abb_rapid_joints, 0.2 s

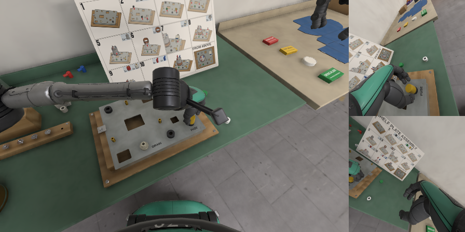R joints 71 81 -27 116 92 -90 14, 436 -324 339, -1 -3 -100, 94 34 -2, 36, tips 15 21 125, 24 72 125, 7 72 125, -10 40 66, -21 39 59. L joints 82 28 -88 121 43 -72 61, 406 -71 87, 0 -1 -100, -81 58 -1, 35, tips 15 -22 125, 24 -72 125, 6 -72 125, -10 -41 66, -22 -39 59. Torso joints 231. Base. Head -2 47. Camera 138 -3 471, 57 -2 -82, -4 -100 0
T_ROB_R: MoveAbsJ [71.4,80.6,-27.0,116.2,92.5,-90.4,13.6], vmax, fine, tool0;
T_ROB_R: g_MoveTo 35.6;
T_ROB_R: Set_thumb [14.7,21.3,124.6];
T_ROB_R: Set_index [23.8,72.1,125.2];
T_ROB_R: Set_middle [6.6,71.7,125.0];
T_ROB_R: Set_ring [-9.8,40.0,65.7];
T_ROB_R: Set_little [-21.3,38.6,59.3];
T_ROB_L: MoveAbsJ [82.0,28.1,-87.7,120.7,43.3,-72.4,60.7], vmax, fine, tool0;
T_ROB_L: g_MoveTo 34.7;
T_ROB_L: Set_thumb [15.3,-21.9,124.6];
T_ROB_L: Set_index [23.6,-71.6,125.5];
T_ROB_L: Set_middle [6.1,-71.7,125.3];
T_ROB_L: Set_ring [-9.6,-40.5,65.6];
T_ROB_L: Set_little [-21.6,-38.8,59.4];
Set_torso [230.8];
Set_base [0.0,0.0,0.0];
Set_head [-2.1,46.9];

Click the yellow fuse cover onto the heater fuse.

T_ROB_R: g_MoveTo 35.7;
T_ROB_R: Set_thumb [14.8,21.4,124.6];
T_ROB_R: Set_index [23.7,72.4,125.4];
T_ROB_R: Set_ring [-9.9,39.9,65.7];
T_ROB_R: Set_little [-20.7,38.7,58.8];
T_ROB_L: MoveAbsJ [82.9,28.3,-86.4,121.6,44.9,-73.7,60.5], vmax, fine, tool0;
T_ROB_L: g_MoveTo 34.8;
T_ROB_L: Set_thumb [15.2,-22.1,124.6];
T_ROB_L: Set_index [23.6,-71.5,125.4];
T_ROB_L: Set_middle [6.0,-71.4,125.3];
T_ROB_L: Set_ring [-9.6,-40.5,65.7];
T_ROB_L: Set_little [-21.5,-38.8,59.8];
Set_base [0.0,-0.2,0.0];
